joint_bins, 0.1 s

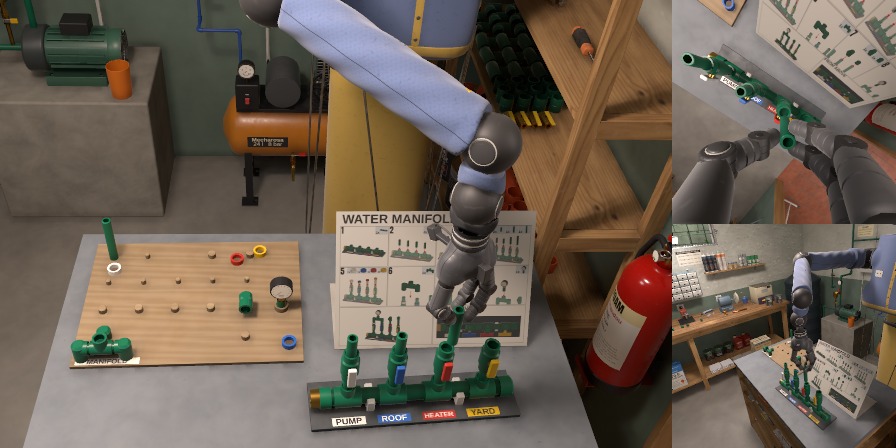R joints 97 1 -110 67 -72 15 27, 875 145 1106, -2 5 -100, -65 76 5, 9, tips 0 -16 177, 15 15 178, -15 16 178. Torso joints 913. Base. Camera 1747 -44 2092, -73 -3 -68, -8 100 5

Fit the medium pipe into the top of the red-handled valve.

128 129 128 130 128 127 129 0 128 128 128 128 128 128 128 128 128 128 128 128 128
